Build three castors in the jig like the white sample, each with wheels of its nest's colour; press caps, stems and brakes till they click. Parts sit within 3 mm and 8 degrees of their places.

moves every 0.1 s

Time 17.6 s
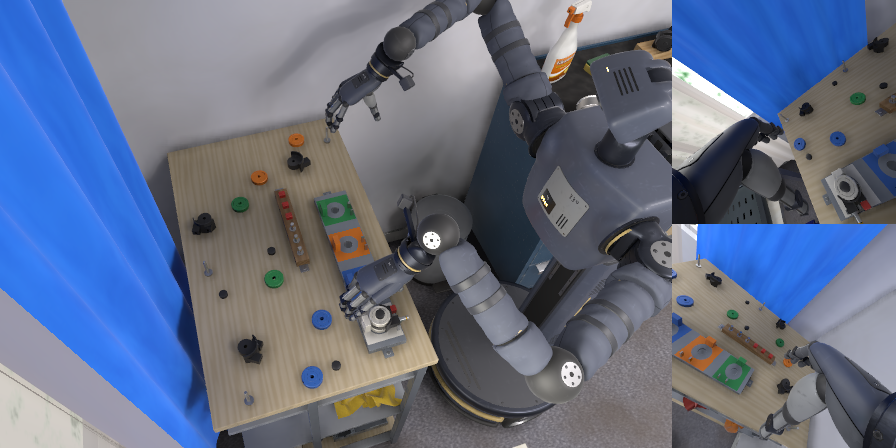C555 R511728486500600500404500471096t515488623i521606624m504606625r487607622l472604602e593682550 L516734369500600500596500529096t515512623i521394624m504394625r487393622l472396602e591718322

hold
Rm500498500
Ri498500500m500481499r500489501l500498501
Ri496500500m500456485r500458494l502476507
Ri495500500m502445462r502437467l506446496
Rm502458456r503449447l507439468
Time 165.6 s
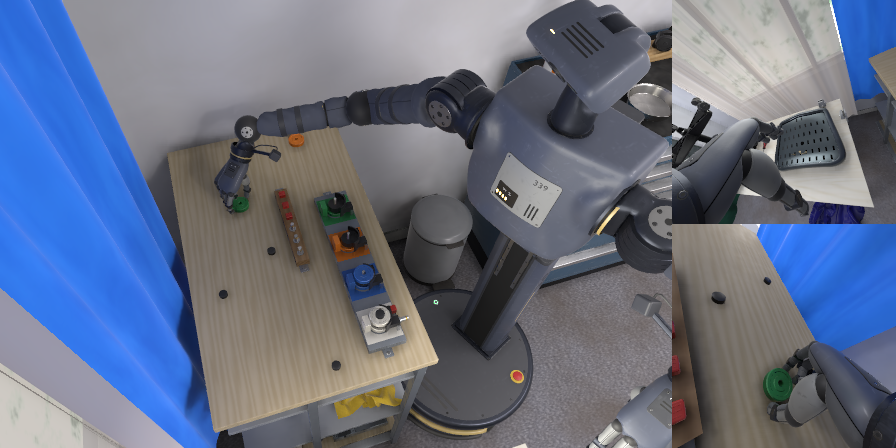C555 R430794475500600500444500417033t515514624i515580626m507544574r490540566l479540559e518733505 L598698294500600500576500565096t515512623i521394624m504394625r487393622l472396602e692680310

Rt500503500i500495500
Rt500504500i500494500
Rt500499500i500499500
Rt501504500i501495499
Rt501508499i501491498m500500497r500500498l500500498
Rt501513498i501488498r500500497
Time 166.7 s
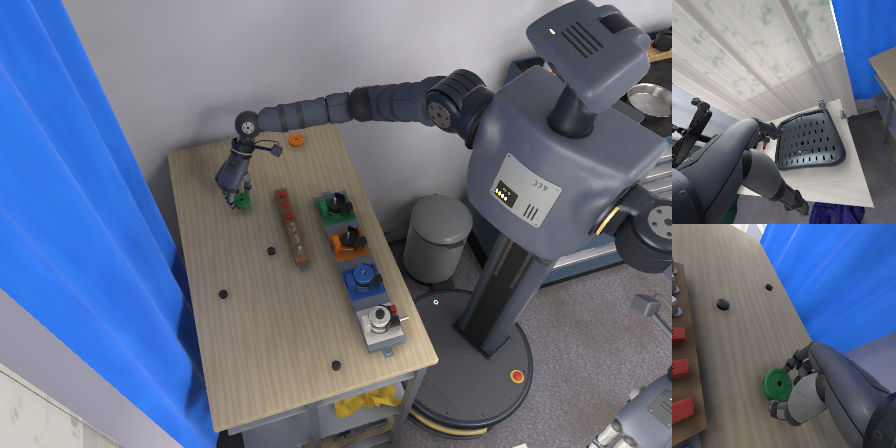C555 R433789475500600500448500415028t515517624i515575625m507544568r490540561l479540555e520731508 L598698294500600500576500565096t515512623i521394624m504394625r487393622l472396602e692680310

R534483496500487500500
R536486496499484500500m500500497r500501497l500501498
R539488495499483499500
R544487494500482499500m500500497l500501498
R549487493500482499500m500501498r499501499
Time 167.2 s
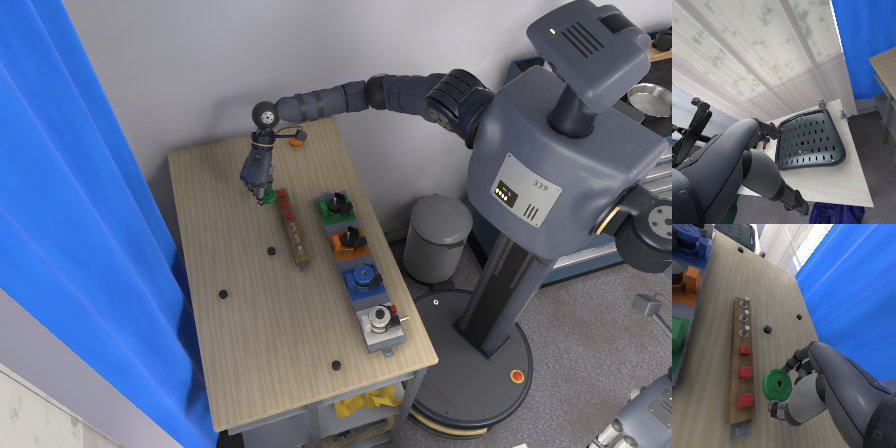C555 R450782473500600500471500404028t515517624i515575625m507544565r491541558l479541552e532730517 L598698294500600500576500565096t515512623i521394624m504394625r487393622l472396602e692680310

R551487493500482499500
R551487494500482499500
R551487494499482499500r500501499l500501499e527495512
R548488494499482499500
R543489494500482499500
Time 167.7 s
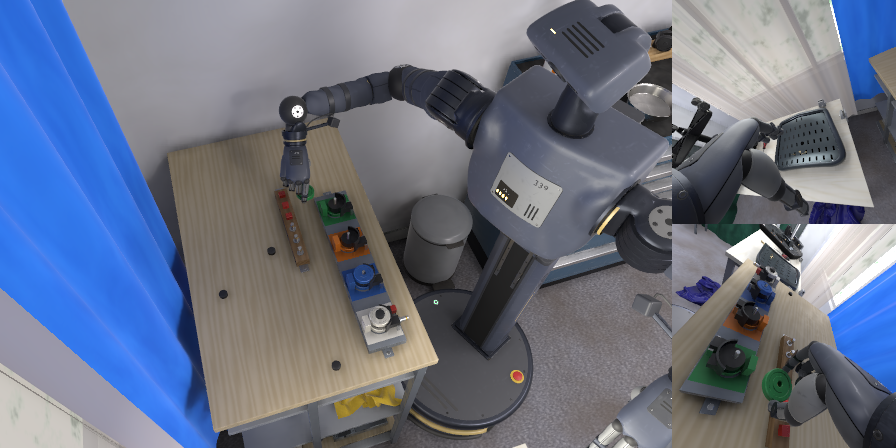C555 R480774469499600500507500400028t515517624i515575625m507545563r490542556l478542551e546728524 L598698294500600500576500565096t515512623i521394624m504394625r487393622l472396602e692680310

R538492495500484499500
R534494495500486499500
R528497496500490499500
R522501497
R515503499
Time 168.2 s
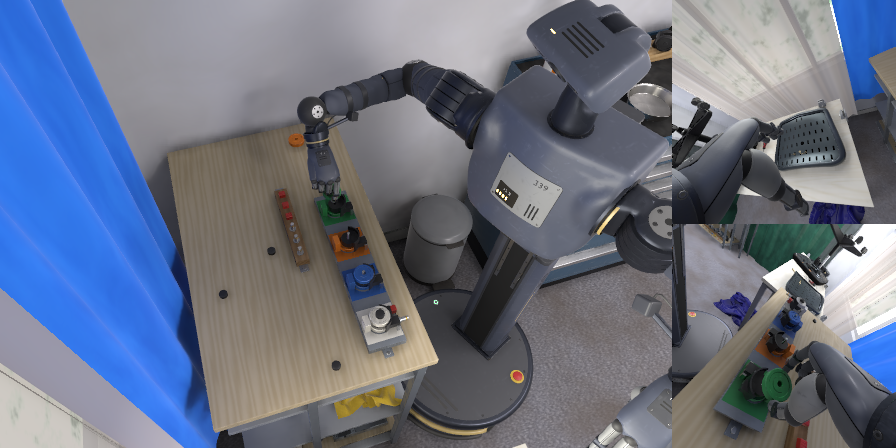C555 R496771466500600500528500404028t515517624i515575625m507545563r490542556l478542551e555727526 L598698294500600500576500565096t515512623i521394624m504394625r487393622l472396602e692680310

R507502499
hold
hold
R500500500499499500500
hold
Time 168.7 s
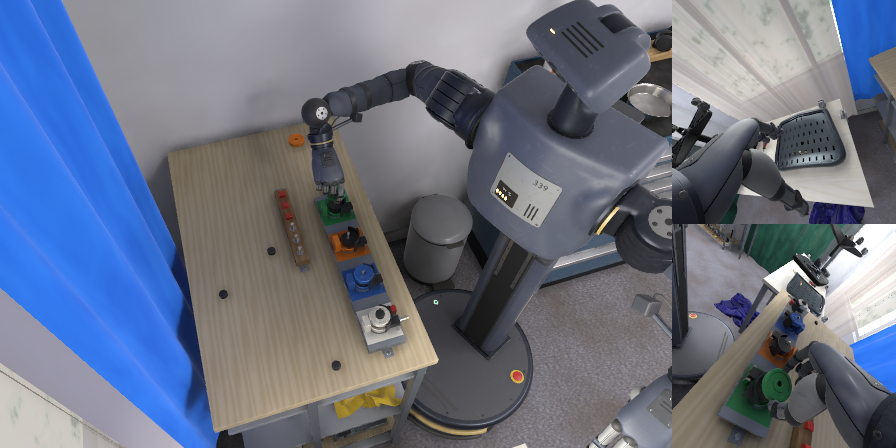C555 R498772466500600500528500404028t515517624i515575625m507545563r490542556l478542551e556727526 L598698294500600500576500565096t515512623i521394624m504394625r487393622l472396602e692680310

R500500500500500500500
hold
hold
R499505499501500500500
R498510499502500501500
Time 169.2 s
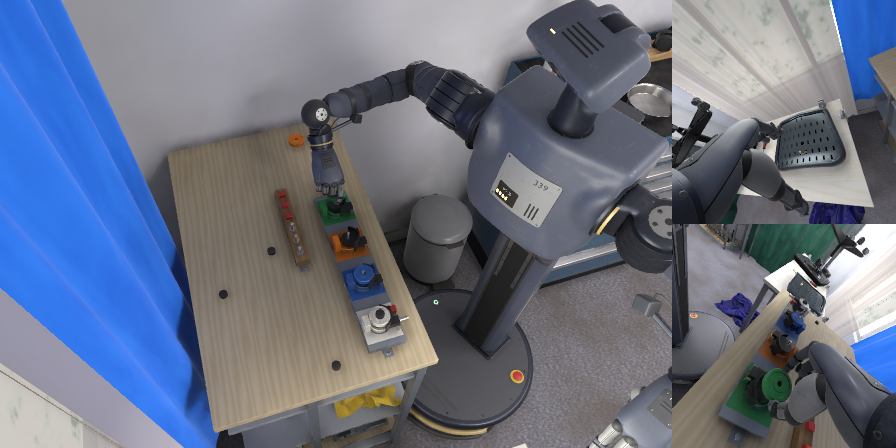C555 R498773466500600501528501404028t515517624i515575625m507545563r490542556l478542551e556727526 L598698294500600500576500565096t515512623i521394624m504394625r487393622l472396602e692680310

R498511499
R499509499
R500510500
R500511500
R500511500
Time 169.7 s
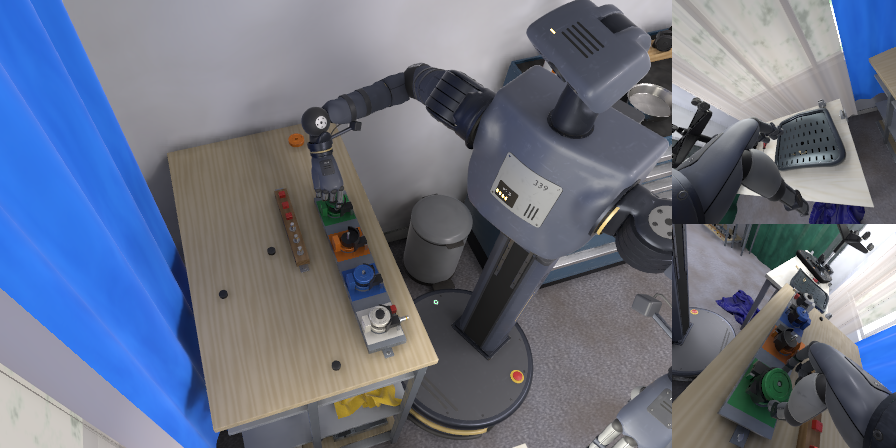C555 R498779466500600502528502404028t515517624i515575625m507545563r490542556l478542551e556728525 L598698294500600500576500565096t515512623i521394624m504394625r487393622l472396602e692680310

R500510500
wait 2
R500500500
hold
Rt501509499i501491499r500501500
Rt500503500i500497500
Rt500499500i500501500r500499500
Rt500498500i500502500r500499500
Rt500497500i500503500
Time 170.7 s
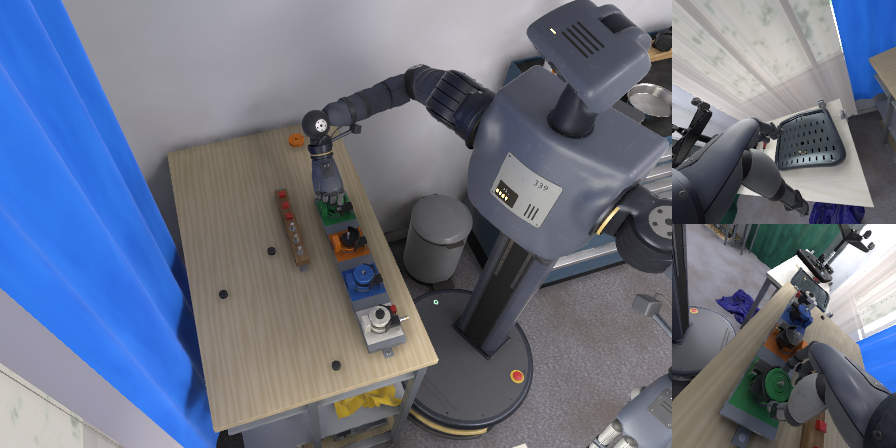C555 R497781466499600501528502404032t515515624i515577625m507545563r490542556l478542551e556729524 L598698294500600500576500565096t515512623i521394624m504394625r487393622l472396602e692680310

Rt500496500i500504500
Rt500492500i500509500m500499505r500500503l500498504
Ri500508500m500499506r500499503l500499503
Rm500500506r500499507l501498506
Ri500502500m500500506l501499503
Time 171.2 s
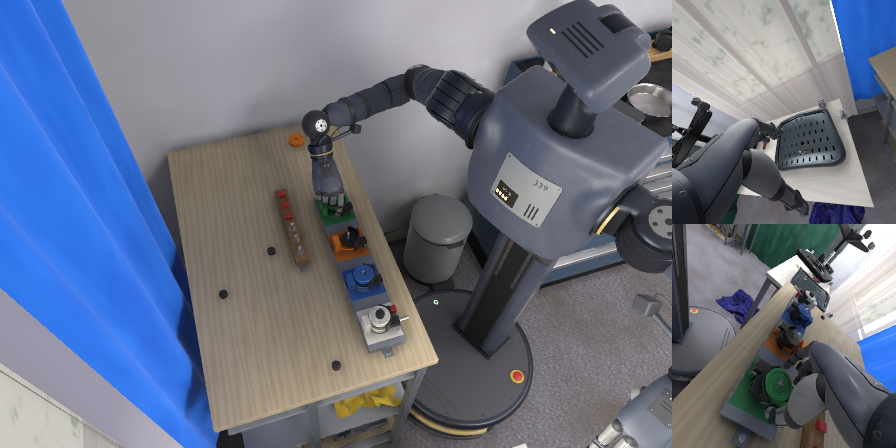C555 R497781466499600501528502404043t515507624i515586625m507544569r490541560l478540554e556729524 L598698294500600500576500565096t515512623i521394624m504394625r487393622l472396602e692680310

R500499500m499500505l500500502
R500491501500503500500r500500502l500500502
R499482504500506500500m500500502r500500502
R495479515500511500500
R491482524500515500500r500500502l500500502
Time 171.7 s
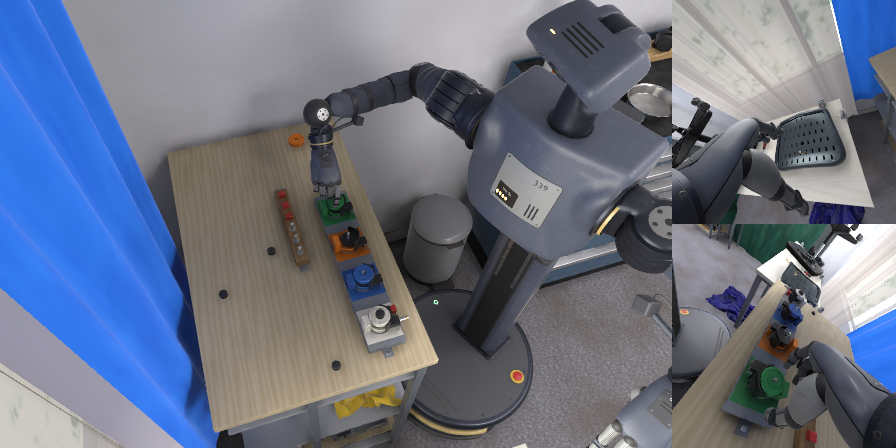C555 R496774470499600502517502401044t515506624i515587625m506544574r490541565l478539558e559728525 L598698294500600500576500565096t515512623i521394624m504394625r487393622l472396602e692680310

R490489526499518500500
R491496522499519500500
R491500521500520500500
R490501523501520500500
R489502527500519500500
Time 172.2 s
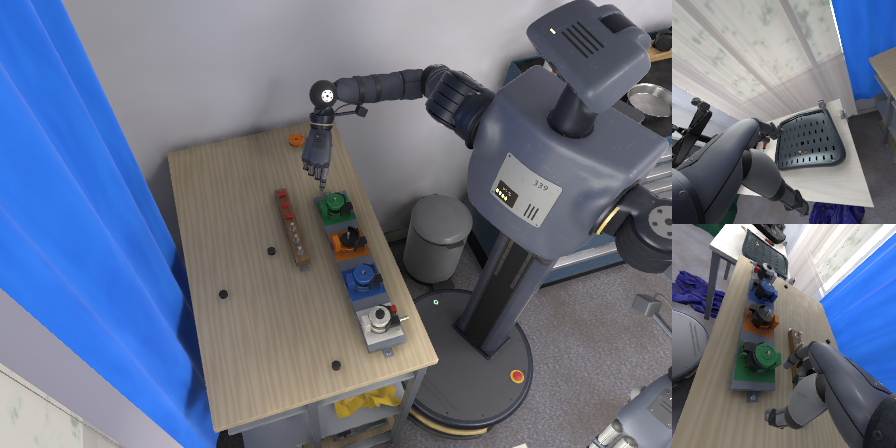C555 R491773483500600501481501402044t515506624i515587625m506544574r490541566l478539560e567729525 L598698294500600500576500565096t515512623i521394624m504394625r487393622l472396602e692680310

R489503530500519500500
R487504533500519500500
R487505534500519500500
R486505534500519500500
R486505534501519500500e503499500
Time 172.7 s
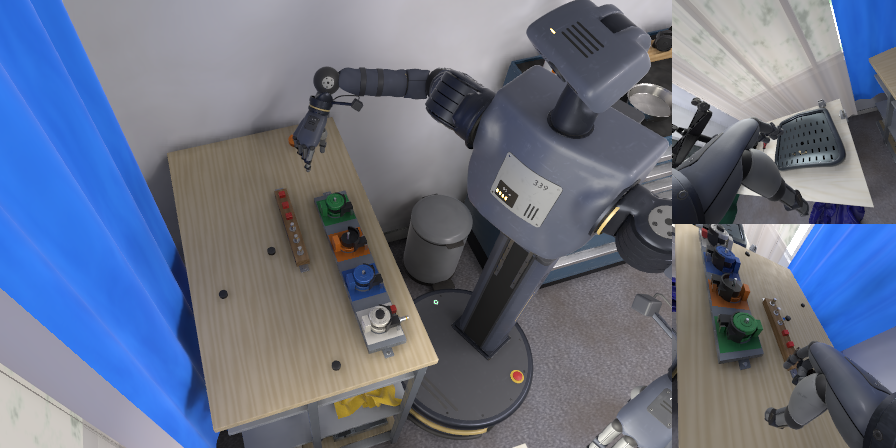C555 R484775501501600500448500415044t515506624i515587625m506544574r490541566l478539560e572731523 L598698294500600500576500565096t515512623i521394624m504394625r487393622l472396602e692680310

R486505534501519500500e502499501
R487504534500519500500
R487504534500519500500
R487504533501519501500
R487505531501519501500
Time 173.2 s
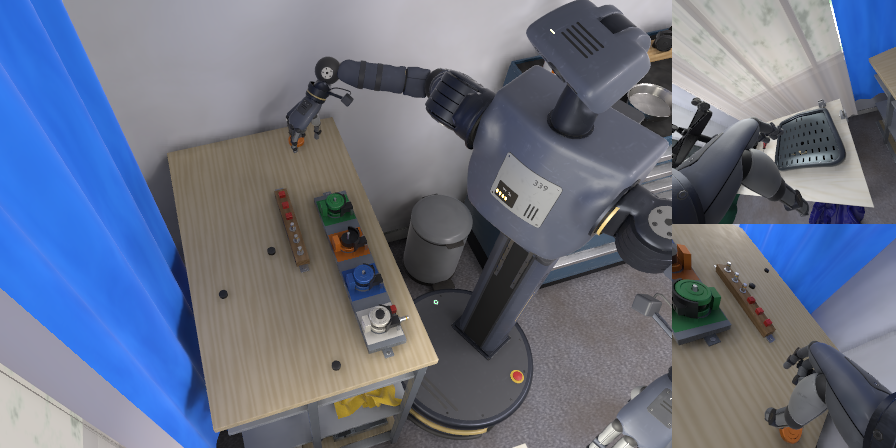C555 R477777519500600500421500438044t515506624i515587625m506544574r490541566l478539560e571731523 L598698294500600500576500565096t515512623i521394624m504394625r487393622l472396602e692680310

R489505529500519500500
R490504525500519500500
R491504522501519500500
R491505522501517501500
R491506523500513501500
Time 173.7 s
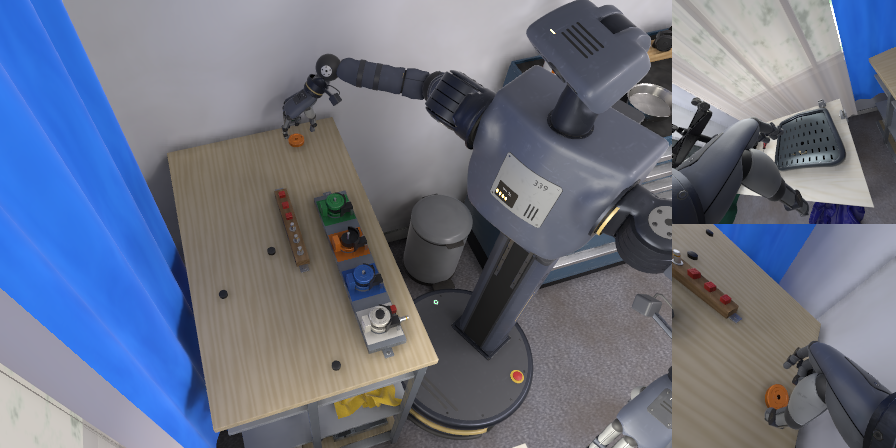C555 R472780531500600500406500465044t515506624i515587625m506544574r490541566l478539560e570733522 L598698294500600500576500565096t515512623i521394624m504394625r487393622l472396602e692680310

R492508521500507500500
R493509517501503500500
R496507509
R499502503
hold
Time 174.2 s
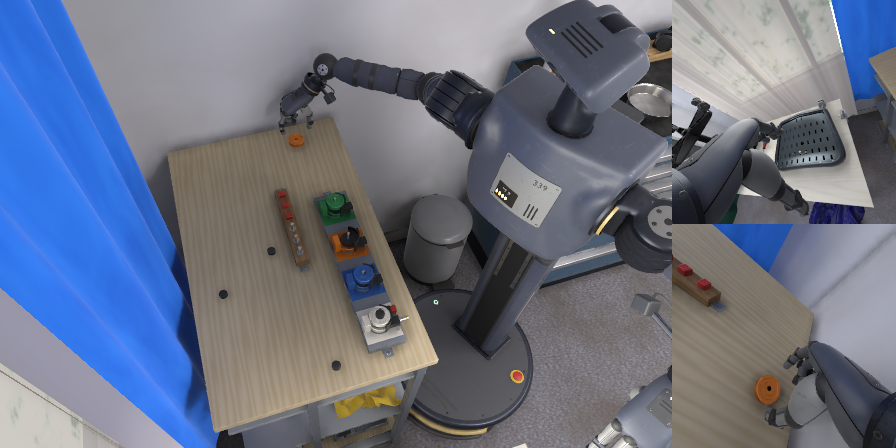C555 R469783538500600500404500472044t515506624i515587625m506544574r490541566l478539560e566733522 L598698294500600500576500565096t515512623i521394624m504394625r487393622l472396602e692680310

hold
R500500500
hold
R499505500
R499512501
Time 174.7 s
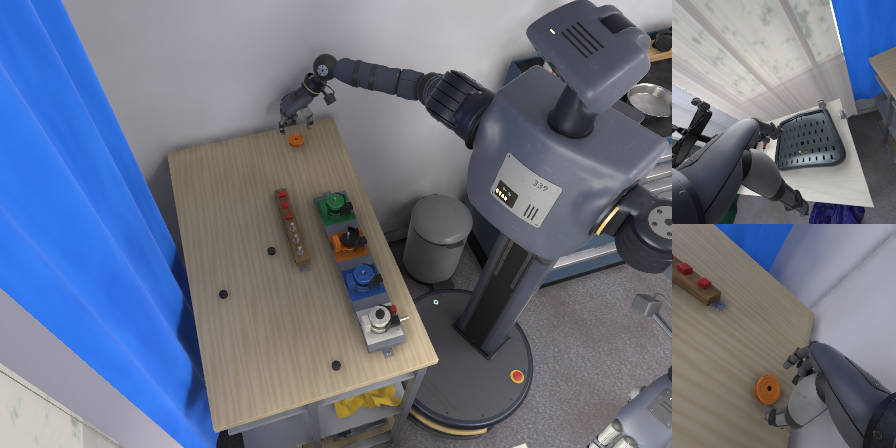C555 R469784538500600500404500472044t515506624i515587625m506544574r490541566l478539560e566733522 L598698294500600500576500565096t515512623i521394624m504394625r487393622l472396602e692680310

R499517501
R499518500
R499517500
R500515500
R501511500
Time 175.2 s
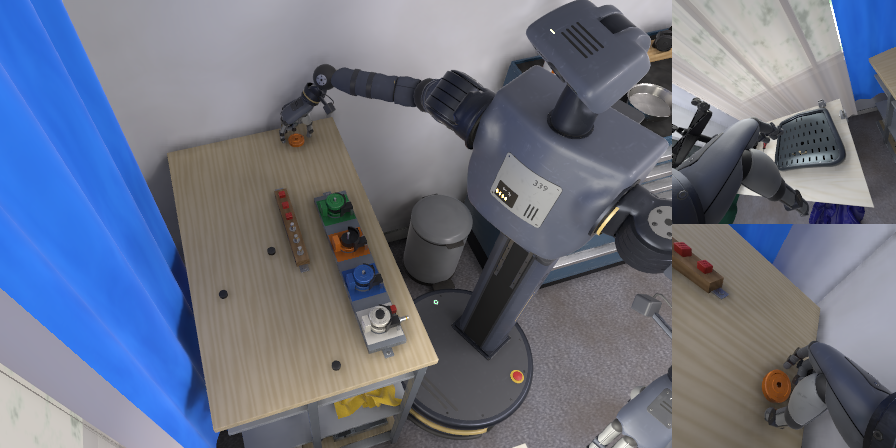C555 R469793538500600500404500472044t515506624i515587625m506544574r490541566l478539560e564736519 L598698294500600500576500565096t515512623i521394624m504394625r487393622l472396602e692680310

hold
R500501500
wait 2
Rt500505500i500495500
hold
Rt500505500
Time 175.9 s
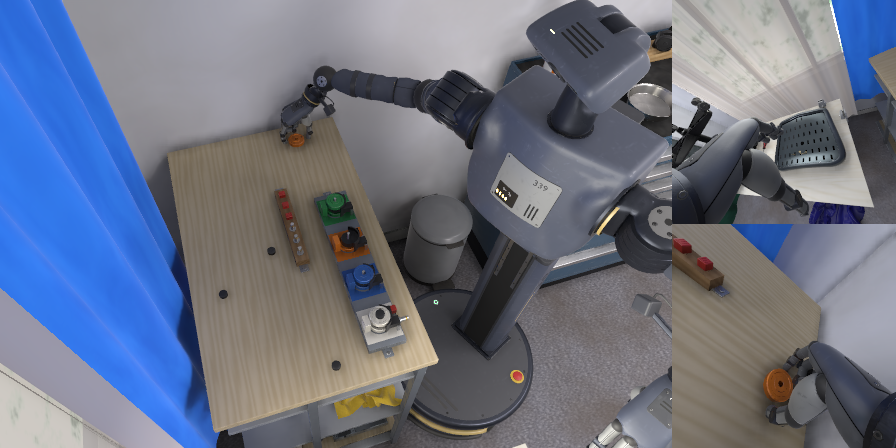C555 R469794538500600500404500472038t515510624i515583625m506544574r490541566l478539560e564737519 L598698294500600500576500565096t515512623i521394624m504394625r487393622l472396602e692680310

Rt500504500i500495500
Rt500504500i500495500
Ri500495500
Rt500503500i500495500
Rt500504500i500495500
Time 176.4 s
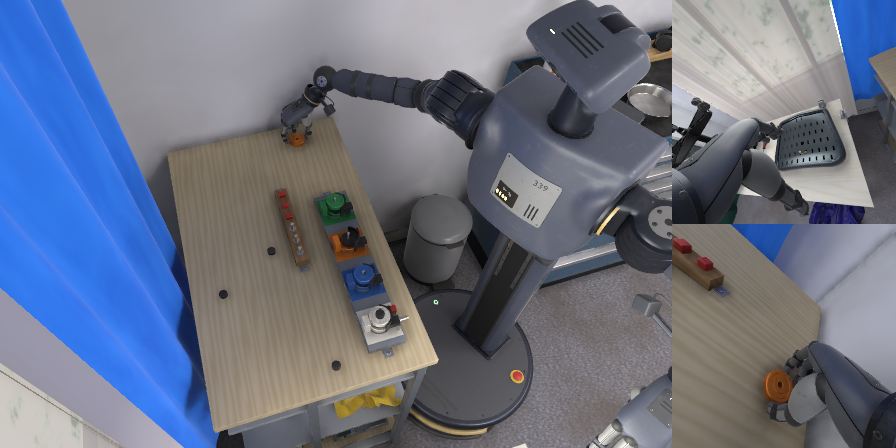C555 R469794538500600500404500472030t515514624i515576626m506544574r490541566l478539560e564737519 L598698294500600500576500565096t515512623i521394624m504394625r487393622l472396602e692680310

Rt500504500i500498500
Ri500496500r500500499
Rt501507499i501492498m500500498r500500497l501500498
Rt501511499i501488498m500500497
R501495498499499500500m500500497r500500497l501500497
R502485495499497500500t501513498i501488498m500500497r500500497
R505480487500494500500m500500497l501500498
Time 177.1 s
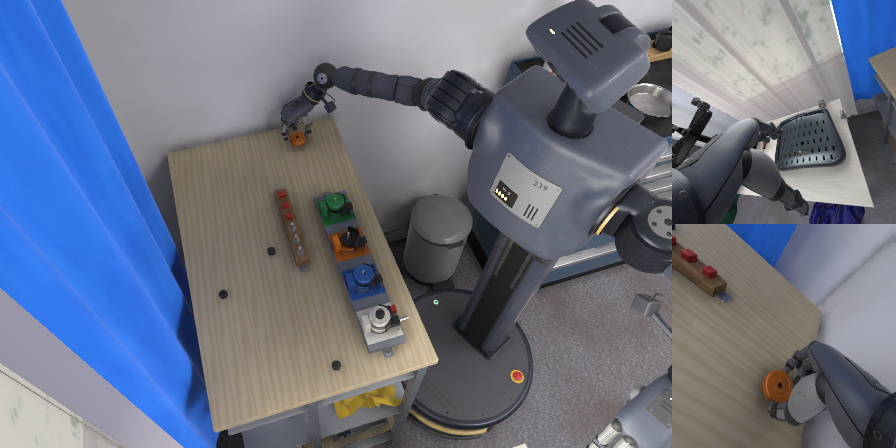C555 R469790537500600500405500469028t515516624i515575625m507544570r490540562l479540556e565736520 L598698294500600500576500565096t515512623i521394624m504394625r487393622l472396602e692680310

R509481475500491500500m500500497r500500497l500500498
R512485470500488500500
R511489472500484500500m500500497r500500497l500500498
R510492473500482499500
R511493469499481499500m500500497r500501497l500501498
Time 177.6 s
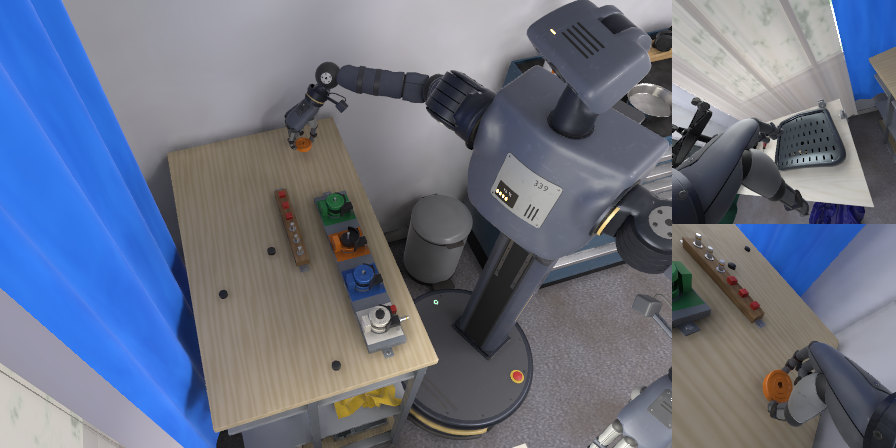C555 R475783522500600500417501445028t515516624i515575625m507544566r491540559l479540554e570734521 L599698294500600500576500565096t515512623i521394624m504394625r487393622l472396602e692680310

R513492463499481500500
R515491459499481500500t500512498m500501497l500501498
R517490457499482500500r499501499
R517490457499482500500
R516491457500481500500
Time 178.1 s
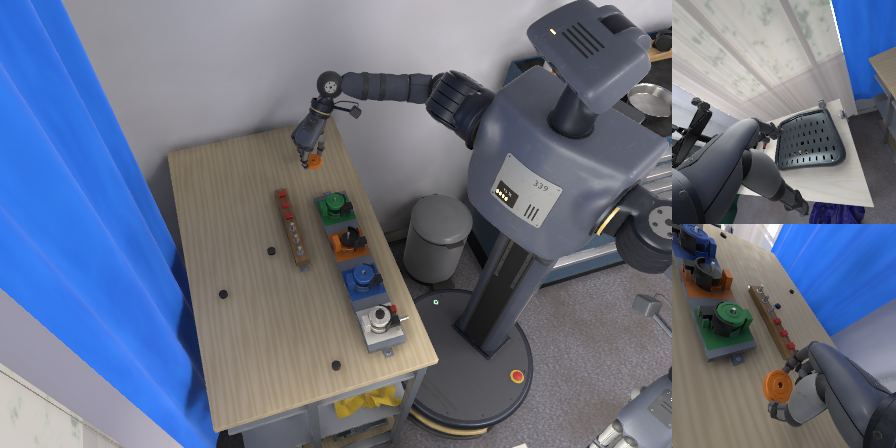C555 R483778499500600500440500420029t515516624i515575625m507545563r490542556l478541551e574733521 L599698294500600500576500565096t515512623i521394624m504394625r487393622l472396602e692680310

R516491457500481499500r500502499l500501499
R516491457499482499500
R516491458499482500500
R516490457499482500500
R516490457499481500500
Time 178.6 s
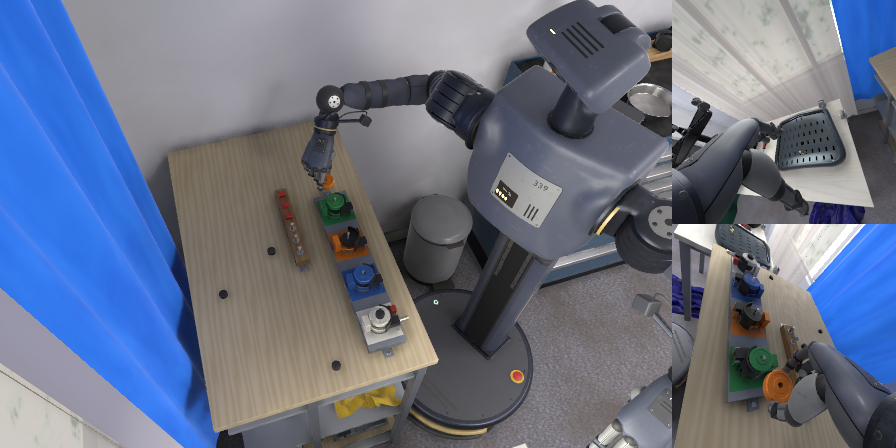C555 R492773476500600500471500404029t515516624i515575625m507545563r490543556l478542551e571732522 L599698294500600500576500565096t515512623i521394624m504394625r487393622l472396602e692680310

R516491457499481500500e483495505
R516491457500482500500e479496504
R516491459500482499500
R515492461499482499500
R512493465499482500500
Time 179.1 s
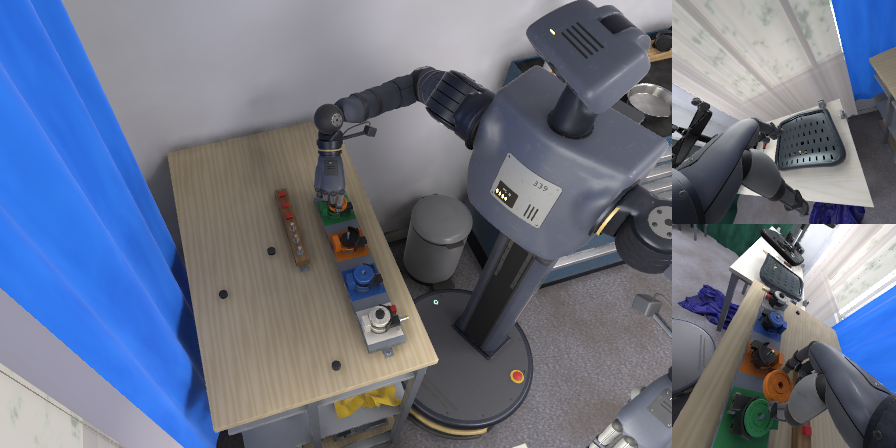C555 R500769454501600500505500400029t515516624i515575625m507545563r490543556l478542551e560730524 L598698294500600500576500565096t515512623i521394624m504394625r487393622l472396602e692680310

R510495471499481500500
R510498473499483500500
R511500472500488500500
R510504474500493500500
R507509481
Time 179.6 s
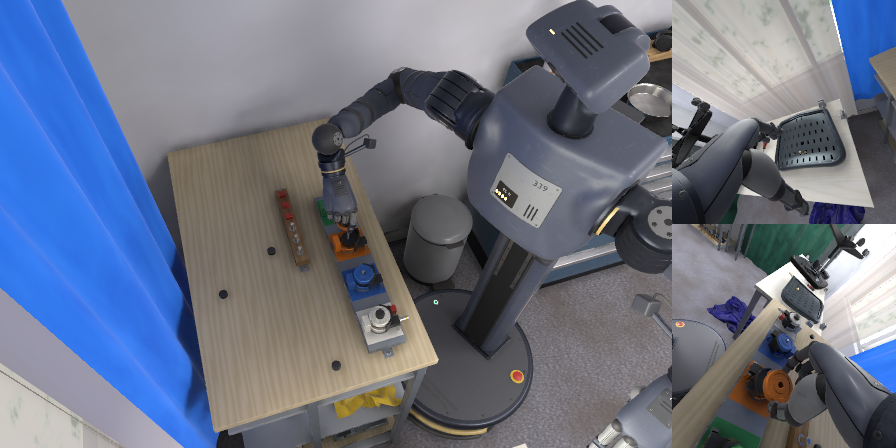C555 R506769440501600500528500404029t515516624i515575625m507545563r490543556l478542551e545730522 L598698294500600500576500565096t515512623i521394624m504394625r487393622l472396602e692680310

R504509489499499500500
R502505496
hold
hold
R500500500
hold
